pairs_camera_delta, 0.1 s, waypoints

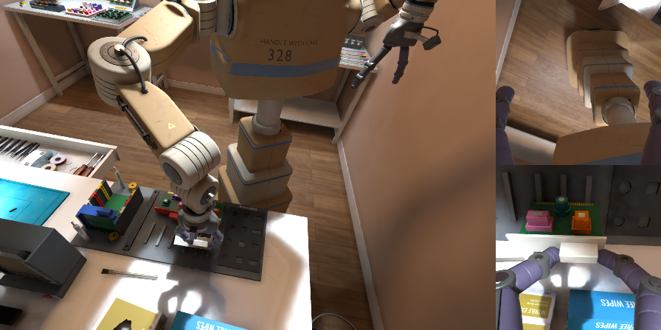R -123 201 587, -11 69 72, 98 18 -2, 34, tips 0 -25 146, 0 25 146. L 351 -228 615, -11 68 72, -92 21 -33, 126, tips 0 75 146, 0 -74 147. Base. Camera 689, 11 -68 -72

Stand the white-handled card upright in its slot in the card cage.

R: position x=+2 y=-12 z=-8 rotation rx=+0.2 ry=-0.4 rz=-0.3 grip=-15 thumb thumb_x=+0 thumb_y=+4 thumb_z=-1 index index_x=+0 index_y=-6 index_z=-1 | L: position x=+0 y=+0 z=+0 rotation rx=-0.1 ry=+0.0 rz=+0.0 | base forward=+1 left=+0 turn_left=+0.0
